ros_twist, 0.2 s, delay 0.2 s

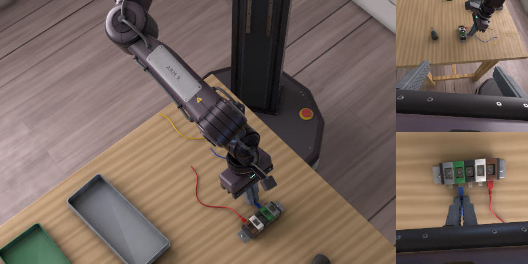R 548 93 22, 15 19 -97, 80 -59 1, 4. L 369 387 299, 49 -58 -65, -74 -67 5, 110. Camera 1154 158 1381, -48 -14 -87, -23 97 -3

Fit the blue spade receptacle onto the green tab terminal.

right_twist: {linear: {x: 0.004, y: 0.009, z: 0.003}, angular: {x: 0.00, y: 0.00, z: 0.00}}
right_gripper: {position: 0.000}
left_twist: {linear: {x: 0.000, y: 0.001, z: 0.000}, angular: {x: 0.00, y: 0.00, z: 0.00}}
left_gripper: {position: 0.110}
